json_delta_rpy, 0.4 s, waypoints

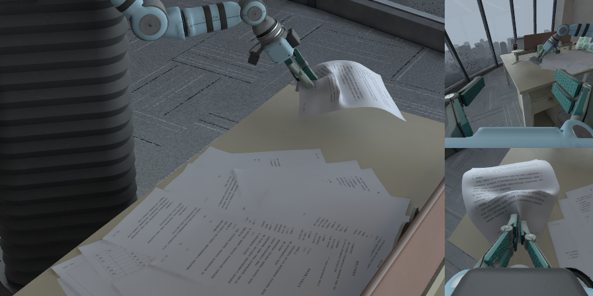R 609 -257 890, 61 -11 -79, -29 -95 -9, 3. L 534 248 1002, 45 -89 -7, -89 -44 -11, 120. Camera 47 -1813 1685, 19 83 -52, 98 -21 2

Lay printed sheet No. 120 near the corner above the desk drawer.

{"right": {"position": {"x": -35.5, "y": -21.0, "z": -62.8}, "rotation": {"roll": 1.2, "pitch": 5.7, "yaw": 0.0}, "grip": 0.06}, "left": {"position": {"x": -0.5, "y": -0.4, "z": 0.5}}}
